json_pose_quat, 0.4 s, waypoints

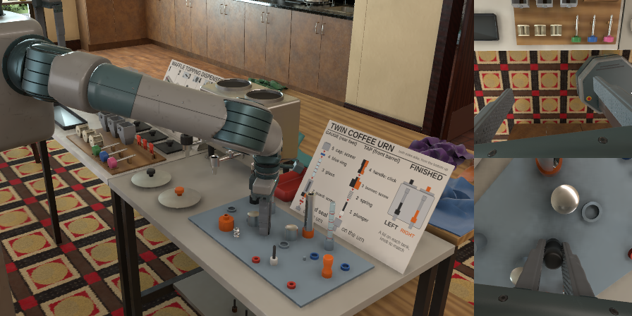R 530 -454 26, 0 0 -100, -87 -49 0, 25. L 420 472 432, 0 0 -100, 0 -100 0, 128. Base. Camera -402 -1267 790, 65 64 -41, 71 -71 1
{"right": {"position": [0.530, -0.454, 0.026], "rotation": [0.001, 0.864, -0.504, 0.001], "gripper": 0.025}, "left": {"position": [0.420, 0.472, 0.432], "rotation": [0.000, 1.000, 0.001, -0.001], "gripper": 0.128}, "base": [0.000, 0.000, 0.000]}

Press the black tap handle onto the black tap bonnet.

{"right": {"position": [0.530, -0.454, 0.049], "rotation": [0.001, 0.865, -0.502, 0.001], "gripper": 0.000}, "left": {"position": [0.420, 0.472, 0.431]}}
